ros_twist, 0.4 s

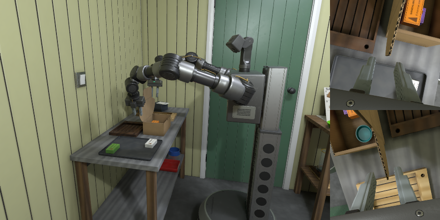R 681 -158 222, -1 22 -97, 100 4 0, 30. L 663 202 177, 3 -43 -90, -100 -6 -1, 31. Base. Camera 148 1344 522, 28 -93 -25, -96 -29 0

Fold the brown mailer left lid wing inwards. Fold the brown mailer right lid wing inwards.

right_twist: {linear: {x: 0.000, y: 0.014, z: -0.064}, angular: {x: 0.00, y: -0.01, z: 0.01}}
right_gripper: {position: 0.030}
left_twist: {linear: {x: 0.002, y: -0.052, z: -0.035}, angular: {x: 0.00, y: 0.00, z: 0.00}}
left_gripper: {position: 0.031}
cmd_vel: {linear: {x: 0.000, y: 0.000}, angular: {z: 0.000}}
